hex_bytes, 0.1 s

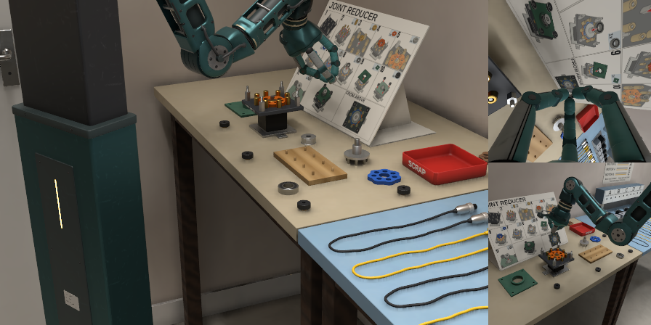R 189 486 1725, 57 82 6, 73 -48 -49, 8, tips 0 -11 150, 12 7 150, -10 6 150. Base. Camera 1477, -1 38 93, 100 3 0

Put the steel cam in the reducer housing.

7DD7997D485E7998B7FFF800800800800800800800800800800800800
